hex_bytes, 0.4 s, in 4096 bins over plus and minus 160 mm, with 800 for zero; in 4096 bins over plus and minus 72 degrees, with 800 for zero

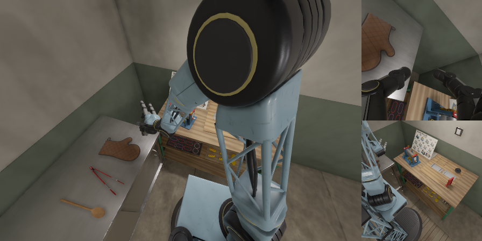R -237 620 469, -68 54 50, 12 -60 79, 44, tips 0 -34 176, 30 125 157, 0 33 178, -30 120 161. Base. Head 17 52. Camera 1775, 1 79 62, 100 -1 0

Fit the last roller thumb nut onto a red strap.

5BB5D5802800800800B5B800800800800800800800800800800800800800800800800800
